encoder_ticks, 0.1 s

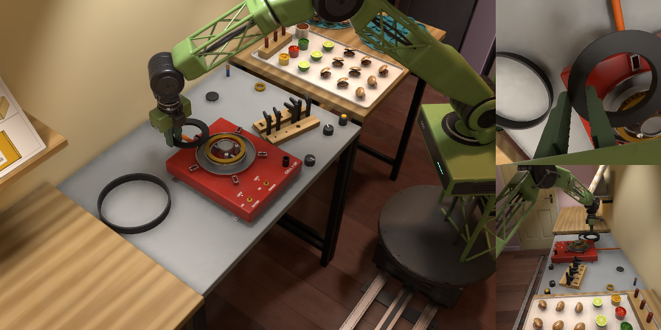R joints -9 46 74 0 59 55, 1003 150 933, 1 0 -100, -72 -69 -1, 21. Torso joints 545. Base. Camera 847 1260 1998, -3 -69 -72, -100 5 0
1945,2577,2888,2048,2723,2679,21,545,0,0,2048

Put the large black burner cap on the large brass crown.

1929,2532,2977,2050,2684,2716,13,545,0,0,2048
